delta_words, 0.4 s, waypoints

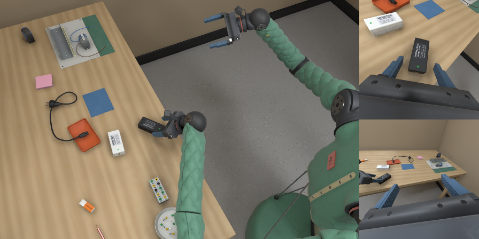R 152 915 1035, -95 31 -7, -18 -32 93, 110. L -52 1154 715, -67 67 32, 43 0 90, 79. Camera 1205, 2 84 55, 100 -3 0

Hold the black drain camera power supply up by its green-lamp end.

R right 0 tipaway 0 L left 5 down 23 away 3 tipaway 0
